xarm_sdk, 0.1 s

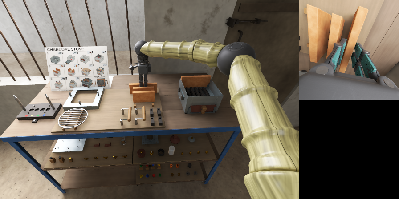R 938 -94 93, 0 0 -100, 100 -9 0, 27. Base. Head -9 39. Camera 135 -13 617, 76 -12 -64, -15 -99 0
arm.set_servo_cartesian([938.0, -94.3, 92.9, 179.9, 0.0, 84.9])
arm.set_gripper_position(203)
base.move(0.0, 0.0, 0.0)
head.move(-8.7, 39.5)

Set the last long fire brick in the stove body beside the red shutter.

arm.set_servo_cartesian([938.2, -94.7, 92.6, 179.9, 0.0, 84.9])
arm.set_gripper_position(0)
head.move(-8.5, 39.5)
